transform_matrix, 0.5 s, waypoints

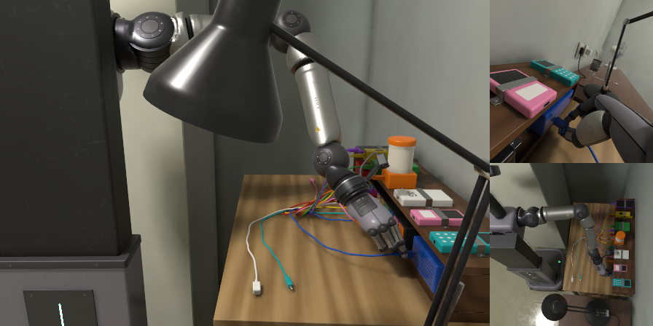R -174 -612 50, -7 -53 -85, -100 -1 9, 1, tips 13 30 104, 14 49 105, 6 38 53, -8 36 47. Base. Camera -808 -350 392, 96 1 -28, 0 -100 -1
matrix: 0.059 -0.996 -0.072 -0.174 -0.849 -0.012 -0.528 -0.612 0.525 0.093 -0.846 0.050; gripper: 0.001; thumb: 0.013 0.030 0.104; index: 0.014 0.049 0.105; middle: 0.006 0.038 0.053; ring: -0.008 0.036 0.047
base: 0.000 0.000 0.000

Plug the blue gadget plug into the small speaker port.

matrix: 0.117 -0.979 -0.169 -0.172 -0.851 -0.011 -0.525 -0.618 0.512 0.205 -0.834 0.050; gripper: 0.000; thumb: 0.018 0.064 0.084; index: 0.021 0.014 0.083
